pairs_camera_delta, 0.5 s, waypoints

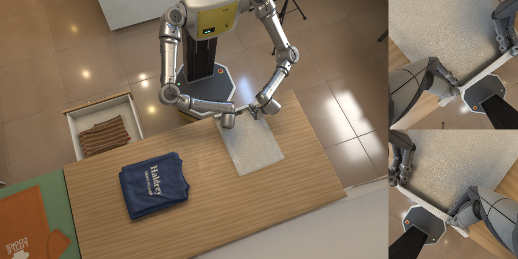R 187 -80 1754, -19 -55 81, 28 76 58, 2, tips 16 38 136, 25 55 136, 6 57 137, -11 51 132. L 351 -135 1775, -35 -51 79, -11 -81 -57, 0, tips 17 -39 136, 27 -54 136, 6 -55 136, -12 -52 131. Base. Camera 2459, 0 -33 -94

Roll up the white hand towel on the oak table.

R: position x=+2 y=+8 z=-2 rotation rx=-4.4 ry=+1.0 rz=-0.4 grip=-2 thumb thumb_x=+3 thumb_y=+22 thumb_z=-8 index index_x=-2 index_y=-8 index_z=-4 middle middle_x=+0 middle_y=-6 middle_z=-4 ring ring_x=+0 ring_y=+3 ring_z=+0 | L: position x=+4 y=+10 z=-3 rotation rx=-4.7 ry=+1.4 rz=-0.5 thumb thumb_x=+2 thumb_y=-21 thumb_z=-8 index index_x=-5 index_y=+9 index_z=-4 middle middle_x=+1 middle_y=+4 middle_z=-3 ring ring_x=+0 ring_y=-2 ring_z=+0 | base forward=+0 left=+0 turn_left=+0.0
